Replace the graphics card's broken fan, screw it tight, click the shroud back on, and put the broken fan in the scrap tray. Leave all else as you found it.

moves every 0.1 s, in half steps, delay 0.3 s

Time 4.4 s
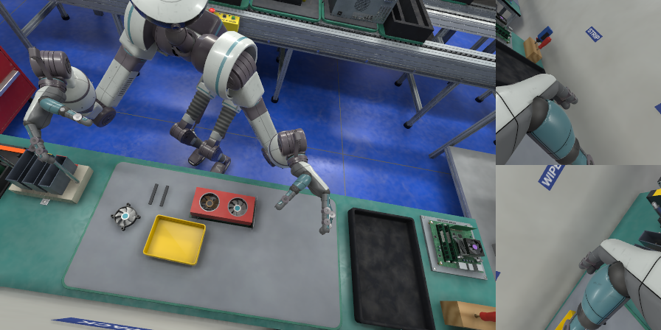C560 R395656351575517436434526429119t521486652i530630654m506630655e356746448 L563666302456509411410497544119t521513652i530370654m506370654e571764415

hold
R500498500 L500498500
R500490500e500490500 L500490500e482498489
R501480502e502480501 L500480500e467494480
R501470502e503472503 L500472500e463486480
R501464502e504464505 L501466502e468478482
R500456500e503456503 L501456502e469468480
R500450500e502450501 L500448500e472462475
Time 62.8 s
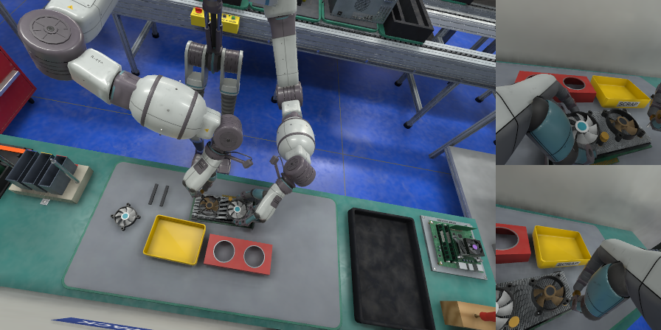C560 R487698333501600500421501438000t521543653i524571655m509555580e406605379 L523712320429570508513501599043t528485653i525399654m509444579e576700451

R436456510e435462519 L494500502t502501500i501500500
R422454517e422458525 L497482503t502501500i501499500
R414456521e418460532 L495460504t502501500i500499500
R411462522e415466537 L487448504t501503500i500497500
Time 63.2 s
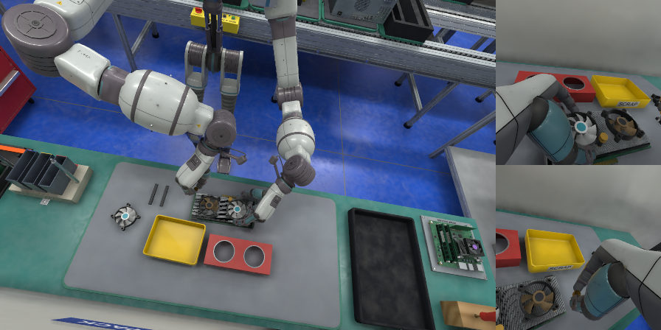C560 R479691333501600500421500438000t521543653i524571655m509555580e396600381 L523711320430571509513500599045t527486653i525398655m509444579e576700451

R412462520e416466541 L468446505t497507500i498493500m500501506
R416466518e421470542 L440470509t495507500m500500507
R422470517e428474540 L422496512t495505500i498496500m500500507
R439474512e445478533 L424508512t496502500i498499500m500500507
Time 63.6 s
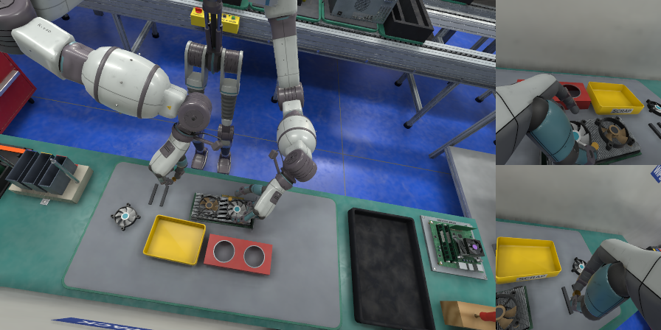C560 R461680337501600499422500438000t521543653i524571655m509555580e378592388 L519700321430571509512500599049t528489653i524394655m509444580e576699448

R457484510e463486523 L444506508500498500500m500501506
R480492504 L470506505m500501505
hold
Lm500500502
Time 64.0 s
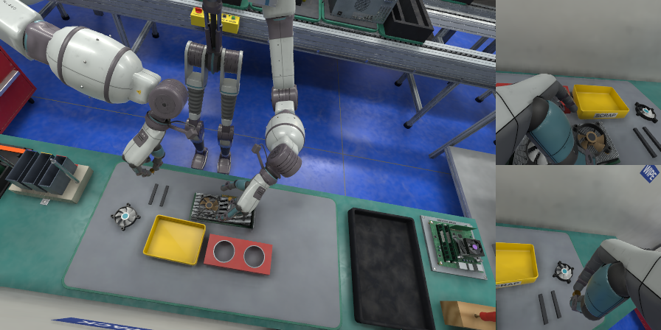C560 R448674340501600500422501438000t521543653i524571655m509555580e366587395 L504699323430571509512499599056t522494653i522390655m509445590e569701448

Lm500500501
hold
hold
R499504504
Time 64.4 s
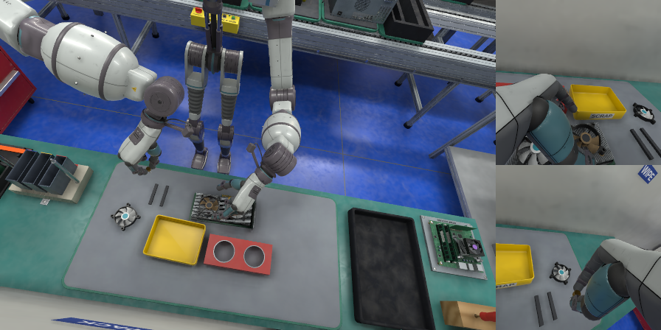C560 R447674340501600500421501438000t521543653i524571655m509555580e366587396 L504700323430571509512499599056t522494653i521390655m509446593e568702448

R500504506 L501506502
hold
R499502502t504513497m500501499 L501506502
hold
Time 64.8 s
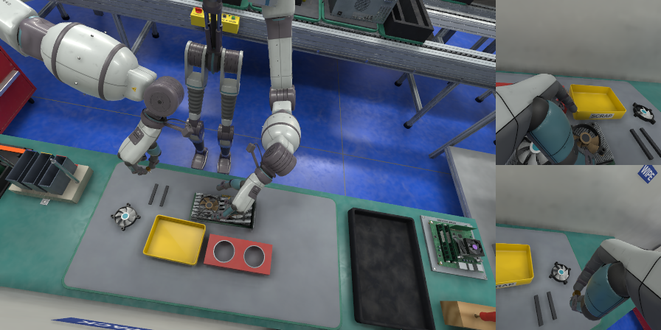C560 R447674341501600500421501438000t521543653i524571655m509555580e365587396 L504700323430571509512499599056t522494653i521390655m509446593e568702448

hold
L488510501
L476522503
Rt501513496 L468534503502500499500
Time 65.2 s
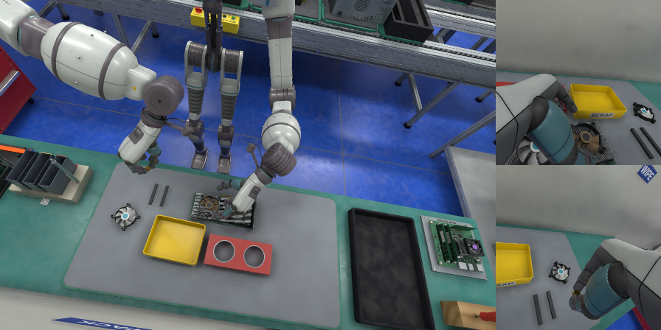C560 R447674341501600500421501438000t523543653i524571655m509556579e365587396 L504700323430571509512499599056t522494653i521390655m509446593e568702448

L468542503
R500502500 L480540502
L492534502
L501520502
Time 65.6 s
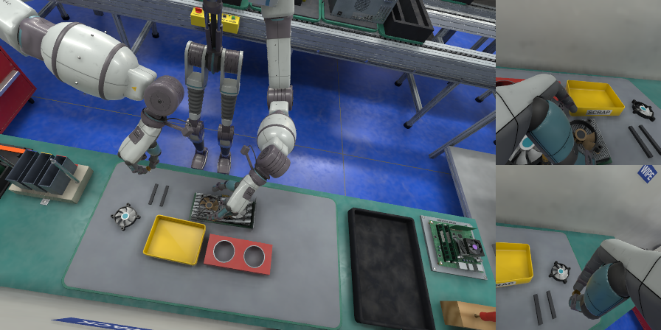C560 R447674341501600500421501438000t522543653i524571655m509556579e365587396 L497707324430571509512498599056t522494653i521390655m509446593e565703450

hold
hold
hold
hold
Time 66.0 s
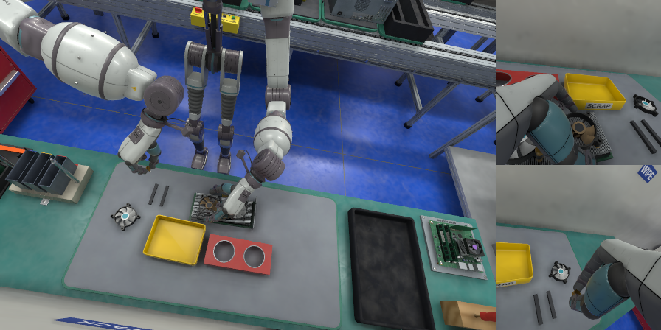C560 R447674341501600500421501438000t522543653i524571655m509556579e365587396 L497710324430571509512499599056t522494653i521390655m509446593e564704451

hold
L501500498
L501498498
hold
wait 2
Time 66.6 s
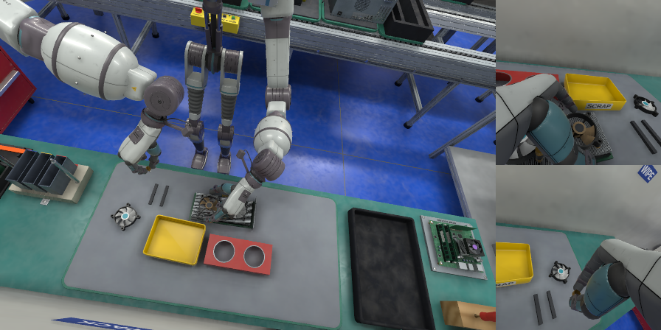C560 R447674341501600500421501438000t522543653i524571655m509556579e365587396 L497710323430571509512499599056t522494653i521390655m509446593e564703451

Lt500496500i500503500
Lt500495500i500505500
Lt500495500i500505500
Lt500495500i500505500
Rt500513496 Lt500496500i500505500
Lt500496500i500505500
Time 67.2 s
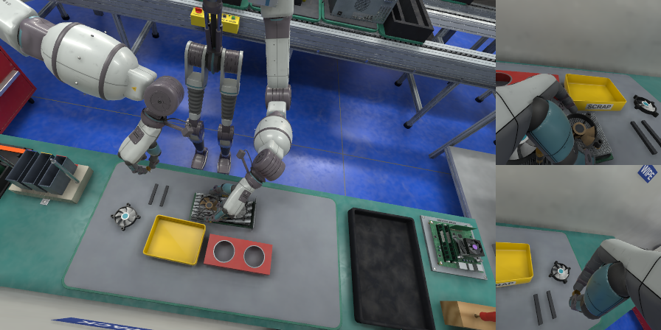C560 R447674341501600500421501438000t522543653i524571655m509556579e365587396 L497710323430571509512499599049t522490653i521395655m509446593e564703451

Lt500496500i500501500
Li501503500
Lt500490500i501510500m500500497
Lt501484499i502518499m500501496
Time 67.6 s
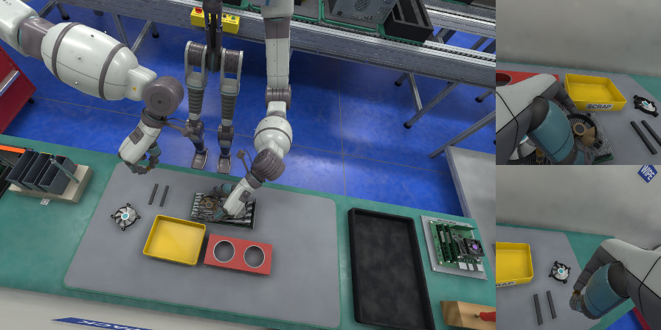C560 R447674341501600500421501438000t521543653i524572655m509556579e365587396 L497710323430571509512499599045t522487653i521398655m509446593e564703451

L500488500t501483498i502518498
L500468500t501481498i502519498m500500496
L494452493500494500500m500500496
L483450484500482500500m500500496
L469460474500470500500m500500496e458506493
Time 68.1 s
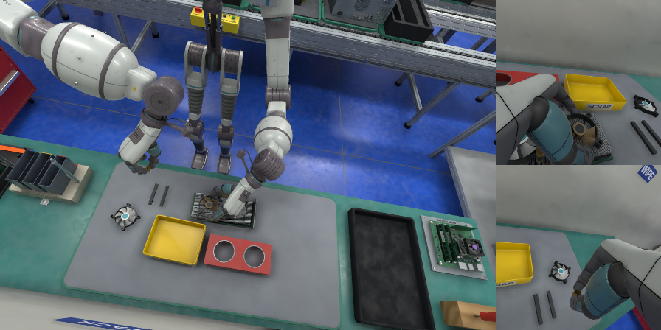C560 R447675341501600501421501438000t521543653i524572655m509556579e365587396 L497709323430571509512499599042t522486653i522400655m509446589e565703450

L461478468499464498500e471504492
L458488462499462498500m500500496e482500489
L458494462500460500500e483498486
L457492460498458501500m500499497e476498482
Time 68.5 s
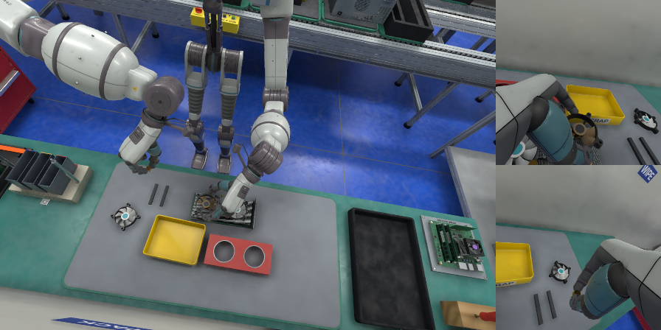C560 R447674341501600500421501438000t521543653i524572655m509556579e365587396 L492699318430571497494498600042t522486653i522400655m509446583e559704448

L458496462498458499500e469498478
L455498461499460498500e461496472
L450496458499460498500m500499499e454492464
L447502455499460498500e452488456
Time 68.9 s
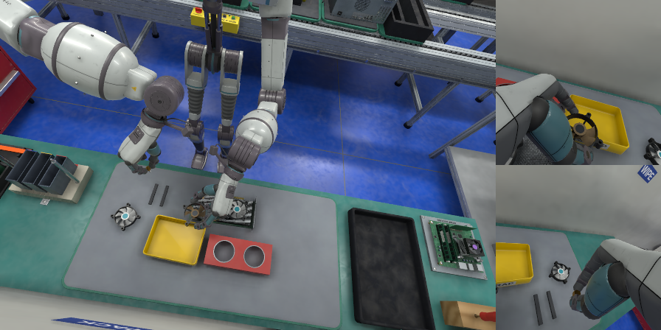C560 R447674341500600501421501438000t521543653i524572655m509556579e365587396 L485698310433571480469499595042t522486653i522400655m509446580e554703444

L444510450499460498500e451484448
L449512453498466499500e456480444
L457510460498474499500e473480450
L472512477499484498500e485484465
